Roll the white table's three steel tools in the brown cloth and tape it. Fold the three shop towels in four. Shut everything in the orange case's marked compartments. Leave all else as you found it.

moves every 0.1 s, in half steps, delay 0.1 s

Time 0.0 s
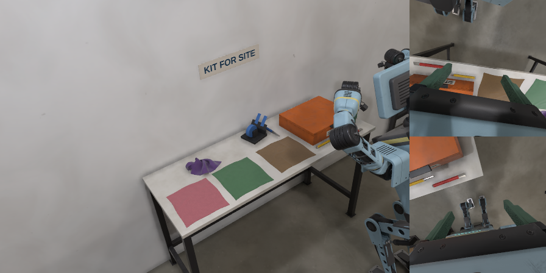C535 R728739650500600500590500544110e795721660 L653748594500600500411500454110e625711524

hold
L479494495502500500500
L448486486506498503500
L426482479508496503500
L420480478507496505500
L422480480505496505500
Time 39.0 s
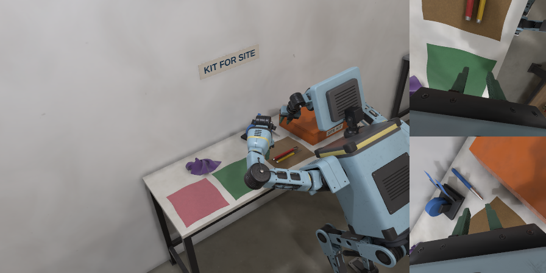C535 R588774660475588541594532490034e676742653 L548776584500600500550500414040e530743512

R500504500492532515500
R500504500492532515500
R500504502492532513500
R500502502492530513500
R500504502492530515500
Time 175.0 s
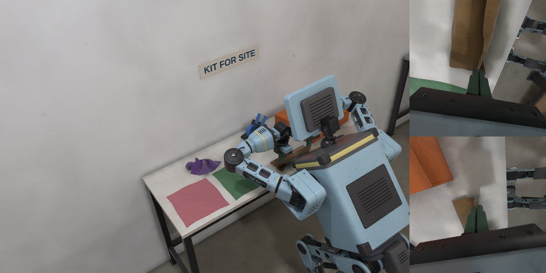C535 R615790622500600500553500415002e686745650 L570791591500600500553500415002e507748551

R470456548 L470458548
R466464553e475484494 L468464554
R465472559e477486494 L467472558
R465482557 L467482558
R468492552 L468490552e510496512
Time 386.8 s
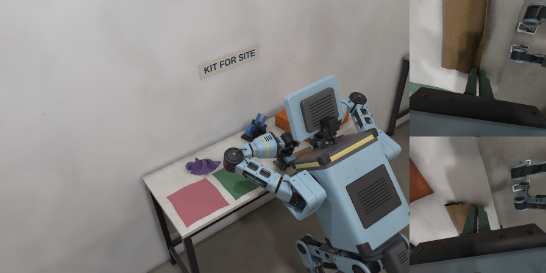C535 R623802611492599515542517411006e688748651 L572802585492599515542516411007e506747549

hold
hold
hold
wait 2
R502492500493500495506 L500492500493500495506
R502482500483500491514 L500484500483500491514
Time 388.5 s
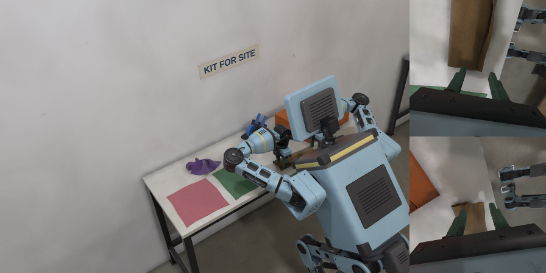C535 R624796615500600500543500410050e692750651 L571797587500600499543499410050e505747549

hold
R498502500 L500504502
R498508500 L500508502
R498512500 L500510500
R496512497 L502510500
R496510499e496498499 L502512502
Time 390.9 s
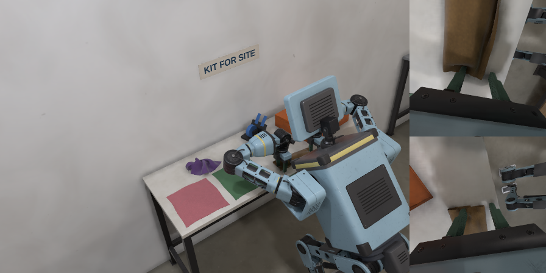C535 R623804614500600500543500410049e690753652 L571804588500600500543500410050e505752550

R497504506500500500494 L497504506500500500492
R497504508 L497504508
R497504508498500498492 L497504506500500500492
R497504508 L495504507
R497504506500500500495 L495504505498500500495
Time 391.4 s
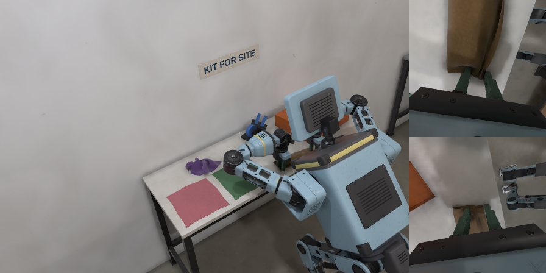C535 R623804616500600500543500410030e690753652 L571804589500600500543500410029e505752550

R497504506500500500500 L497504508
R497504506498500500493 L497504508498500500493
R497504508 L495504507500500500500
R497504508500500500494 L495504505500500500494
R497504508 L495504505
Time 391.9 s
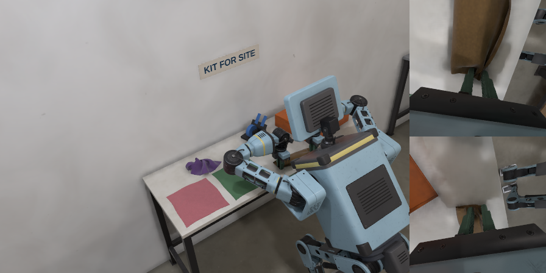C535 R622804617500600500543500410018e690754652 L570804591500600500543500410017e505752550

R497504508500500498494 L497504506498500500494
R497504508500500498494 L497504508498500500494
R497504508 L495504507
R497504508 L495504507
R497506506 L497506506
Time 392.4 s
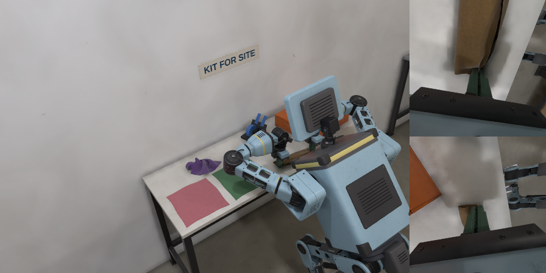C535 R621804619500600501543500410003e690754652 L569804592501600500542499409003e505753551

L497504504
R499504504
hold
hold
hold
R500492502498502500500 L497494504500500502500
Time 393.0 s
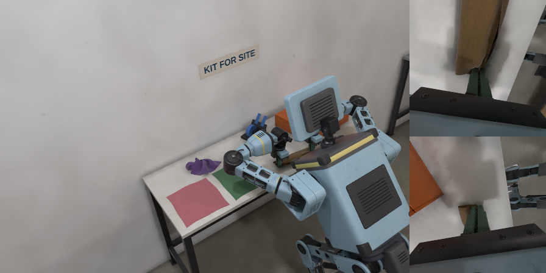C535 R621804620500600501543500410003e690754652 L569804593501600500542499409003e505753551

R497482504 L497482504
R497474504500502502500 L499474506
R497474504 L499474506502500502500
R495476505 L497476506
R495476509 L497478510
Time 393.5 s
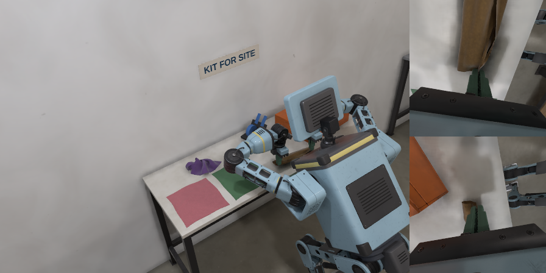C535 R620799620500600500542500409003e690752652 L568799594499600500542501409003e506751551

R494478511 L496478512
R495480509 L497480510
R495482509 L495482509
R495482509 L495484509
R497486506 L497488506
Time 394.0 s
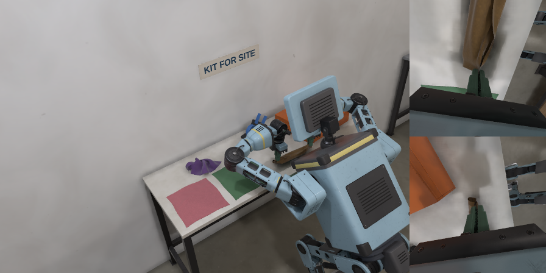C535 R618793623500600500542500409003e689750651 L567794597499600500542501409003e507748552

R500492502 L499492504
R500496502
hold
R500498500
hold
R500498500 L500498500
R497498508 L495498505
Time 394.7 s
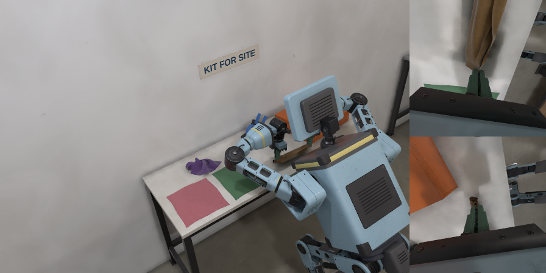C535 R618792624500600500542500409003e689750651 L567793598499600500542501409003e507748552

R494498515 L492498513
R491500519e498498500 L489500519
R491504519500500498500e492496499 L491504521
R491506521503500496500 L491508519500500498500
R491510521503500494500 L489512519
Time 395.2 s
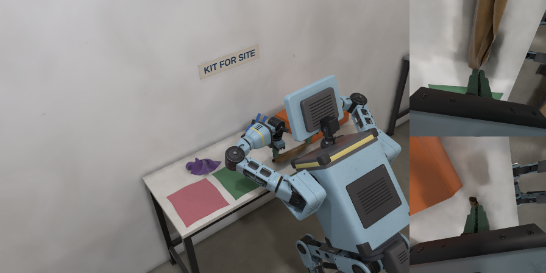C535 R616793628501600500542500409003e688750651 L565793602499600500542501409003e507749553

R491514521503500494500 L487514520503500496500e496506497
R491518519503500494500 L489518521
R491518517503500494500 L491518517
R493520517 L494520515
R493518517 L493518517
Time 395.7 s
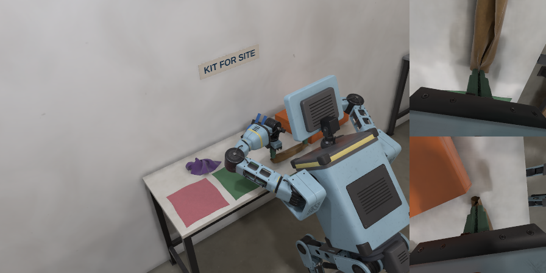C535 R614796632506600502542500409003e684751652 L562797606501600501542501409003e507751553

R494516515 L494518515
R494516513502500500500 L494516513
R494514511 L494512511
R495510507 L495508507500500498500
R497506506 L497506506
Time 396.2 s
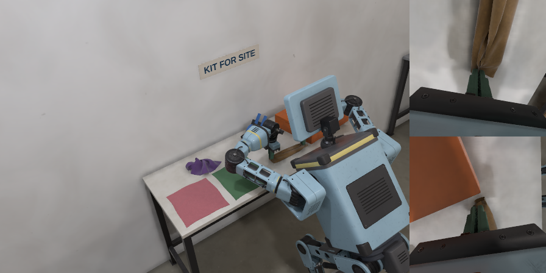C535 R612801636506600503542500409003e683753652 L560801610501600501542501409003e507754554

hold
hold
hold
hold
R497500506 L497500506
R494500511 L494500511
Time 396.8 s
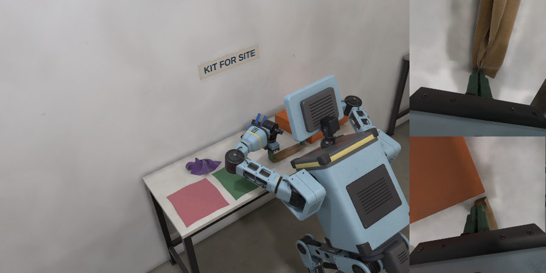C535 R612801637506600503542500409003e683754652 L560802611502600502542500409003e507754554

R494502513 L492502513
R494500513 L492500513
R494500513 L494500513
R494500513 L494498513
R494500515 L494500513
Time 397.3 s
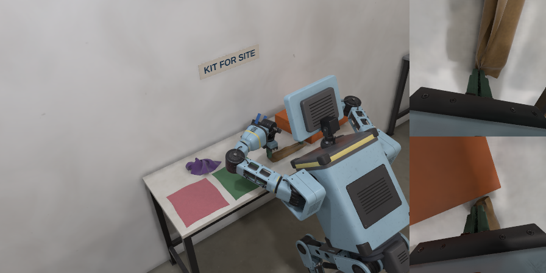C535 R610801641506600503542500409003e682754652 L558802614502600501542500409003e508755556

R494500513 L494500513
R495500507
hold
R500500500 L500500500
hold
R500500500500500500506 L500500502500500500506
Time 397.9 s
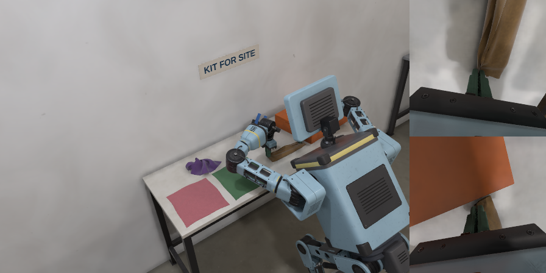C535 R609801642506600503542500409003e681754652 L557802616502600502542501409003e508755556

hold
L500500500
hold
R500500500500500500508 L500500500500500500509
hold
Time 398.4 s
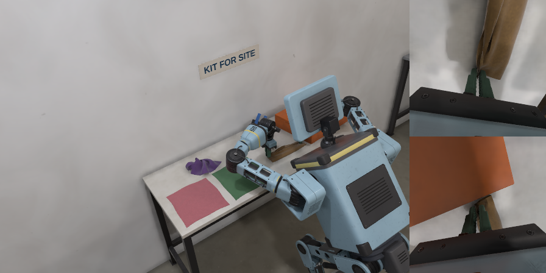C535 R609801642506600503542500409015e681754652 L557802616502600502542501409014e508755556

hold
hold
R498474500500500502503 L500474498500500500503
R498448498498500502500 L500448498
R497438493497500504500 L502438498500500502500
R493446491497500506500 L502446498497500504500
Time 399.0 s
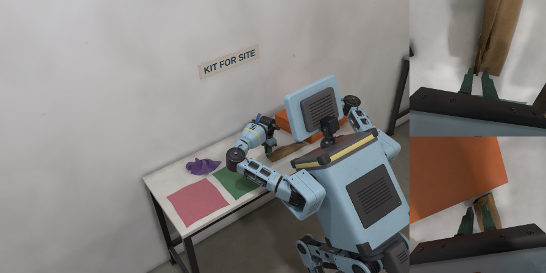C535 R609796642505600502542500409019e681752652 L557797616502600502542501409019e509752556

R493456491497500506500e501476494 L502456498e514466502
R493464491497500506500 L504464499498500502500e512472502
R495476493497500506500 L502474498500498502500
R496486497 L502484500500498502500
R498492500
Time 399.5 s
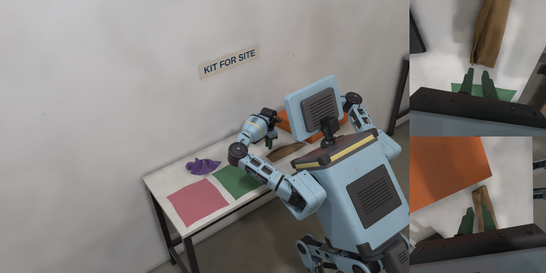C535 R607785640500600500542500409019e681747651 L558785616500600500543500410019e512745557

hold
hold
hold
R502500500 L497520508500500500503
R504500503 L493538517
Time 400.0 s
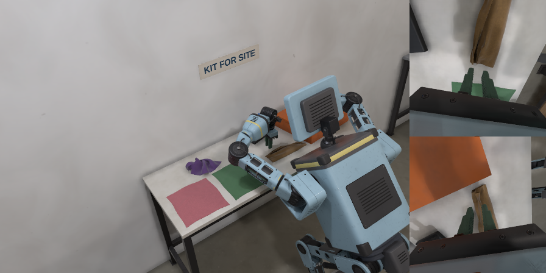C535 R607784640500600500542500409019e681747651 L558785616499600500543501410019e512745557

R503498505 L493546521
R503498505 L495546519
R504498503 L498540514
R504498503 L498534510
R504498503 L499522506
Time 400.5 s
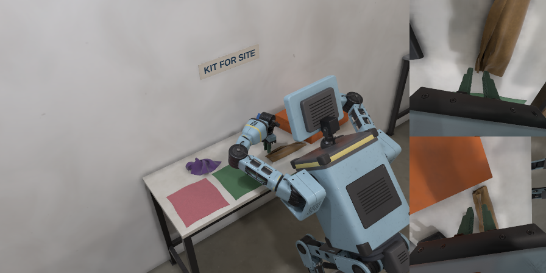C535 R608783641500600499542500409019e682747651 L556797621499600500543500410022e512752560

R504498503 L500514502
hold
R502500500 L500502500
hold
hold
L500508502
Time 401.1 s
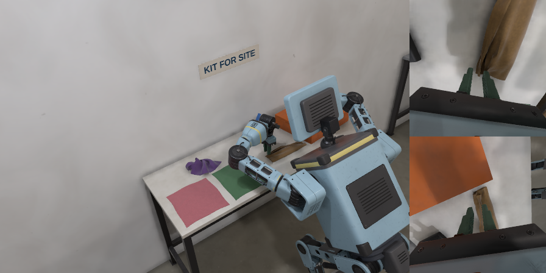C535 R609783641500600500542500409019e683747651 L556799621499600500543500410022e512753560

L502516502
L504520503
L504518503500502500490
L504510499
L503502492500500500480
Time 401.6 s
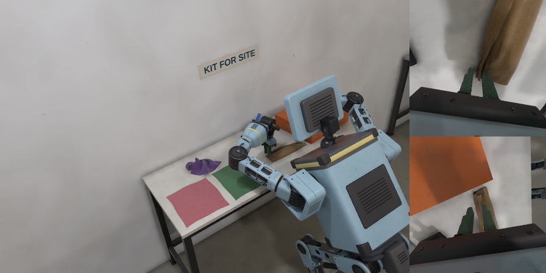C535 R609783641500600499542500409019e683747651 L557803621499600500542500409012e512755561

L503500490
L503500492
hold
hold
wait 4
L500492498513500506500
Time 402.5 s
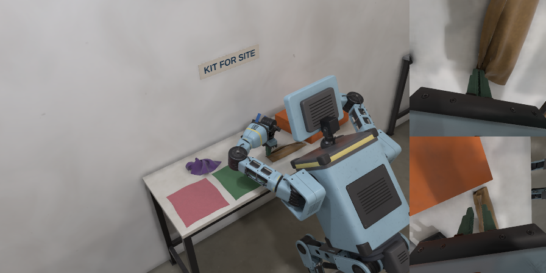C535 R609783641500600500542500409019e683747651 L557803620499600500542500409001e511755560

L501486496526500512500
L503484492530500515500
L503486492530500515500e488478476
L503486492530500515500
L504488488530500513500
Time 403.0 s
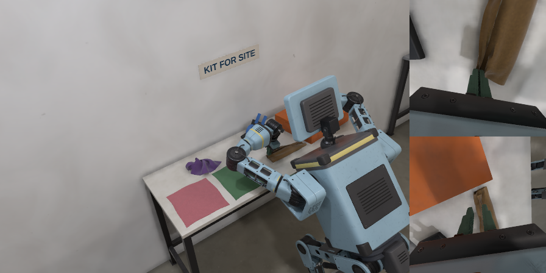C535 R609783641500600499542500409019e683747651 L558800618488597523541526412002e508750554

L504492484528500512500
L504494484523500512500
L506496485517500509500
L506498485511500506500
L504500488
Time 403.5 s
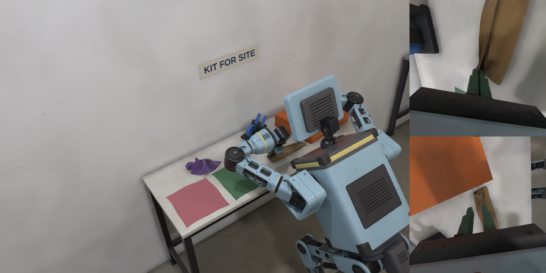C535 R609783641500600499542500409019e683747651 L559798615479589541537546420002e507748552

L503502492
hold
hold
hold
L501506496
L501512494500500500514
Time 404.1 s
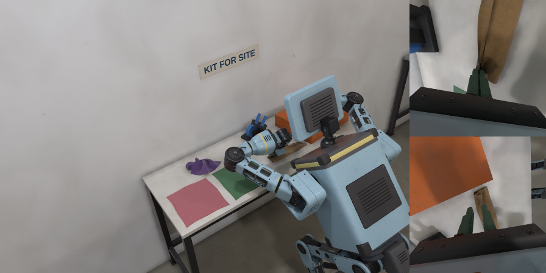C535 R609783641500600500542500409019e683747651 L560798613478587543537548421001e507748551

L499510496500500500507
hold
L500500500
L500500500500500500507
hold
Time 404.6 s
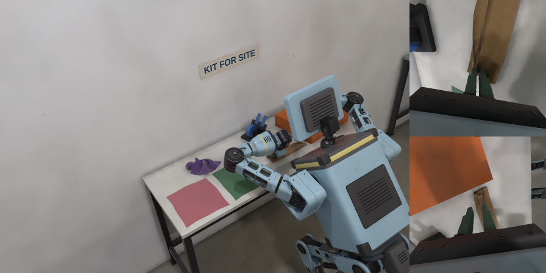C535 R609783641500600500542500409019e683747651 L560800612478588543537548420007e506749551

L500500500
hold
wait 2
R492490513503488505500 L497480491496500497500
R484482524507474509500 L492460485492500497500
R480478527509470509500 L484454487487500494500e495474477
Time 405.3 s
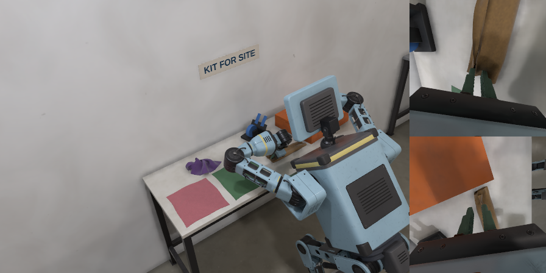C535 R608782642499600500545501411019e683747651 L560799611478588542537547420014e506749550

R480478527509470509503 L477462492479500491497
R477478529508468511500 L472464498474500488500
R478480527508468511500 L469468501470500487497
R480478527509470509500 L469466503470500485500
R480478527509470509500 L469466501470500485500
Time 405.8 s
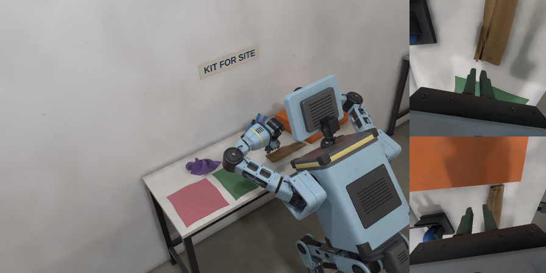C535 R602776650488599506568513428022e682747651 L554788610487596524541527413010e505745546

R480478527509468509500 L472468500474500488500
R480478527508468511500 L476472500477500490500
R480478527508470511500 L480478501483500491500
R480478527509470509500e500496498 L484484500489500494503
R478478525509470509500 L490488500
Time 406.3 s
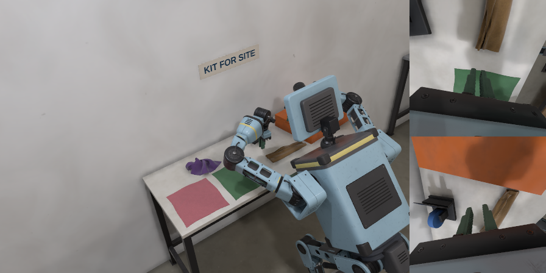C535 R596770658476597508585525454022e680747650 L546779610499600501542502409012e506744548

R478480525508470511500 L492490501500498502495
R478486525506468511500 L494490499500498502500
R476490525507468509500 L494492499
R474494524509470509500 L494492499
R472496526508470511500 L494490499
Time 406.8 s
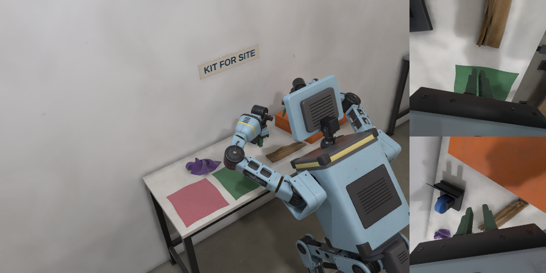C535 R590766664465593506592535483022e678748651 L544777610499600500543500410006e506743548

R474500526508470511500 L494490499
R472502524508470511500 L494490501
R472502524509470509500 L494490501500500500504
R472502524509468509500 L494490499500500500504
R472500524508468511500 L494492499
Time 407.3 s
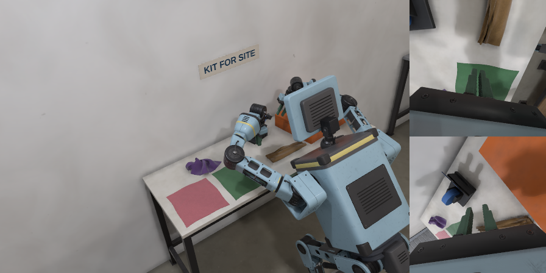C535 R583766671455589502589544512022e673752651 L543774610499600500543500410010e507742547

R472500524508470511500 L494492499500500500496
R472502524508470511500 L494490499
R472502522509470509500 L492490499
R474502522509470509500 L492492501
R474502522509470509500 L494492499
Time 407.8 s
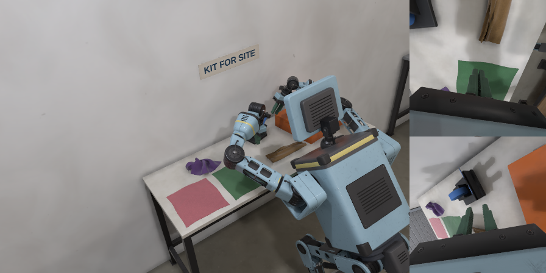C535 R575766677447585494577550540022e665754650 L541771610499600500543500410002e507741547

R477502521507474509500 L496492499
R481500517507478509500 L496492499
R486500512505484507500 L496496499
R491500509504490503500 L498498500
hold
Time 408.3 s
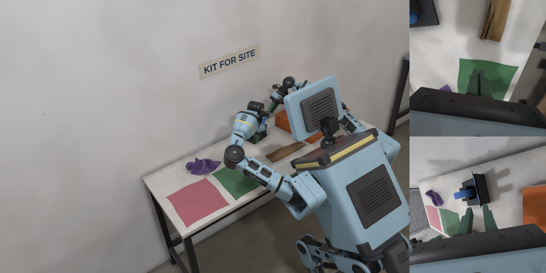C535 R570766681444582487564553556022e659754649 L540770609499600500543500410002e507741546

hold
hold
hold
R489516504
R481532507500500500497
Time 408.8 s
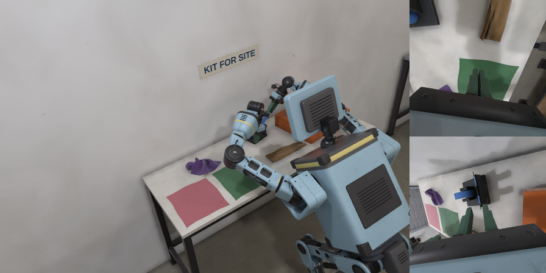C535 R569767682444582487563552558022e657754648 L540770609499600500543501410002e507741546

R481534503
R484526500
R484522496 L500498500
R484520496
R490512498
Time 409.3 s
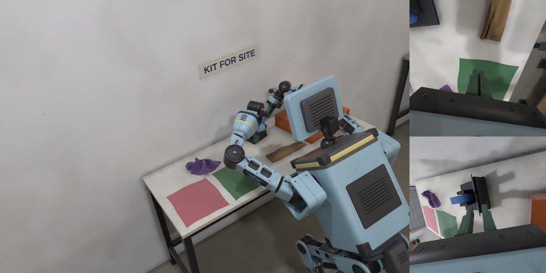C535 R565774682444582487563552558019e654757648 L540769609499600500543500410002e507741546

hold
hold
R500500500500500502481
hold
R502500500500500500500
hold
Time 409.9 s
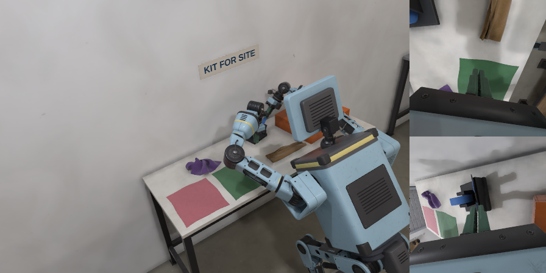C535 R564775682443581487562553558002e654758648 L540769609499600500543500410002e507741546

hold
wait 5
R498498498
R495496495
R493494493
R493494493
